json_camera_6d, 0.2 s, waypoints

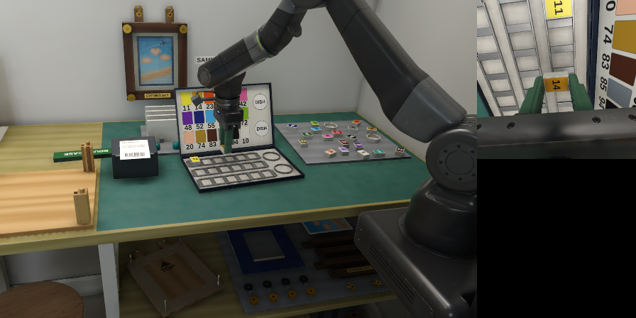R -37 -39 1245, -5 89 44, -34 -43 84, 33. Base. Camera 1382, 5 -89 -45
{"arm": {"position": [-0.037, -0.039, 1.245], "rotation": [-0.941, 0.111, -0.321, -0.336, -0.433, 0.836], "gripper": 0.033}, "base": [0.000, 0.000, 0.000]}

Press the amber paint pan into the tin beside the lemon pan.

{"arm": {"position": [-0.078, -0.029, 1.243], "rotation": [-0.936, 0.112, -0.335, -0.349, -0.438, 0.829], "gripper": 0.000}, "base": [0.000, 0.000, 0.000]}
